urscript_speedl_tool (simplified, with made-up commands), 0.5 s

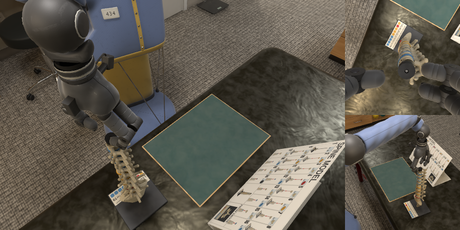R -157 432 285, 0 100 0, 91 0 -41, 45, tips 0 -34 159, 15 34 160, -15 33 160. Base. Camera 1551, -2 79 61, 100 3 0

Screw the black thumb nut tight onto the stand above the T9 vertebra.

speedl(in_tool([0.059, -0.136, -0.136, 0.00, 0.00, 0.00]), a=5)
rq_move(179)
set_thumb([0.000, 0.000, 0.000])
set_index([0.000, 0.000, 0.000])
set_middle([0.000, 0.000, 0.000])
set_base([0.000, 0.000, 0.000])
